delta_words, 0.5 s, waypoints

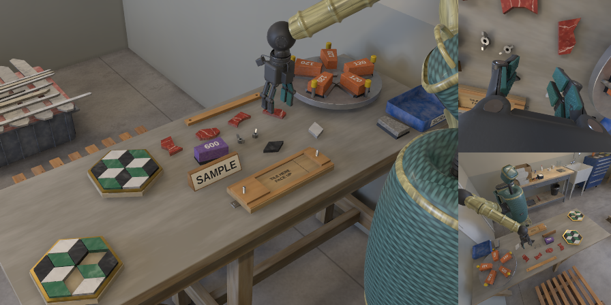R 153 931 1447, 0 100 -1, 82 0 57, 65. Base. Camera 1039, 0 62 79, 100 0 0

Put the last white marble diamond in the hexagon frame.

R right 110 down 20 near 5 cw 7 B500500500
